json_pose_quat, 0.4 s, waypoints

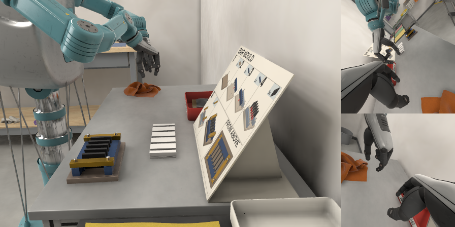R 426 -22 141, 0 0 -100, 87 50 0, 23, tips 15 20 125, 15 74 125, 6 43 74. L 411 123 131, 15 -6 -99, -32 94 -10, 26, tips 15 -18 124, 15 -76 125, 6 -43 74. Base. Camera 508 -1170 383, 0 94 -34, 100 -1 -3
{"right": {"position": [0.426, -0.022, 0.141], "rotation": [0.000, 0.501, 0.865, 0.002], "gripper": 0.023, "thumb": [0.015, 0.020, 0.125], "index": [0.015, 0.074, 0.125], "middle": [0.006, 0.043, 0.074]}, "left": {"position": [0.411, 0.123, 0.131], "rotation": [0.068, -0.164, 0.983, -0.040], "gripper": 0.026, "thumb": [0.015, -0.018, 0.124], "index": [0.015, -0.076, 0.125], "middle": [0.006, -0.043, 0.074]}, "base": [0.000, 0.000, 0.000]}

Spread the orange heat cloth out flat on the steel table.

{"right": {"position": [0.423, 0.014, 0.130], "rotation": [0.000, 0.496, 0.868, 0.001], "gripper": 0.008, "thumb": [0.015, 0.028, 0.124], "index": [0.015, 0.066, 0.124], "middle": [0.006, 0.043, 0.073]}, "left": {"position": [0.414, 0.152, 0.124], "rotation": [0.048, -0.262, 0.963, -0.030], "gripper": 0.013, "thumb": [0.016, -0.026, 0.123], "index": [0.016, -0.068, 0.124], "middle": [0.007, -0.043, 0.073]}}
